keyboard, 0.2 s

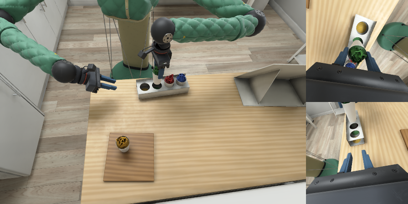R -155 621 477, 80 57 17, 21 0 -98, 30. L 54 569 521, 0 100 0, -28 0 96, 52. Camera 724, 4 85 53, 100 -5 0

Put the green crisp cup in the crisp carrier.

L> d1 f1 w2 x5
